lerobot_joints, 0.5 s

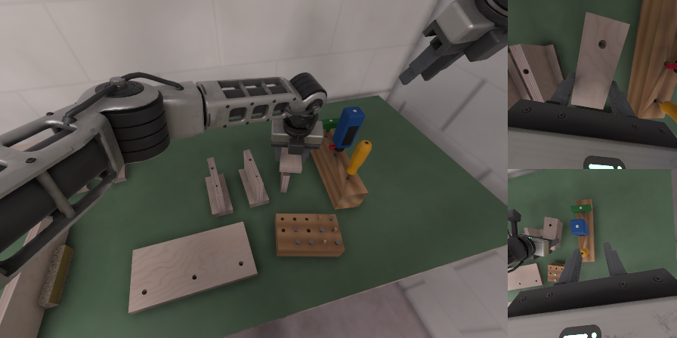R joints 117 63 -103 101 -85 77 20, 506 -297 345, 39 11 -92, 30 -95 1, 38. L joints 80 -9 -96 55 -105 76 61, 514 -94 114, 18 -2 -98, -8 -100 0, 55. Torso joints 467. Base. Head 0 50. Camera 117 1 536, 64 0 -77, 1 -100 0
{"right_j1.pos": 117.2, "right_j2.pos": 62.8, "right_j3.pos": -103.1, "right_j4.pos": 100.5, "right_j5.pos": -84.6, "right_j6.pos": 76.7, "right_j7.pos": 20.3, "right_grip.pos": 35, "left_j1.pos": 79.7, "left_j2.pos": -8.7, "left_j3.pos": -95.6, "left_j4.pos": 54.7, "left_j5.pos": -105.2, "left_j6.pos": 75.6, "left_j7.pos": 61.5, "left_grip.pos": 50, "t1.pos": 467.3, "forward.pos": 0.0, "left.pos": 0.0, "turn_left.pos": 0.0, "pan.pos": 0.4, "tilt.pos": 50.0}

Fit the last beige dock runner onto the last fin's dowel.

{"right_j1.pos": 117.0, "right_j2.pos": 62.6, "right_j3.pos": -103.1, "right_j4.pos": 100.3, "right_j5.pos": -84.6, "right_j6.pos": 76.7, "right_j7.pos": 20.2, "right_grip.pos": 35, "left_j1.pos": 77.7, "left_j2.pos": -8.4, "left_j3.pos": -96.6, "left_j4.pos": 53.2, "left_j5.pos": -106.0, "left_j6.pos": 73.6, "left_j7.pos": 60.3, "left_grip.pos": 41, "t1.pos": 467.3, "forward.pos": -0.1, "left.pos": -0.1, "turn_left.pos": 0.0, "pan.pos": 0.6, "tilt.pos": 50.0}
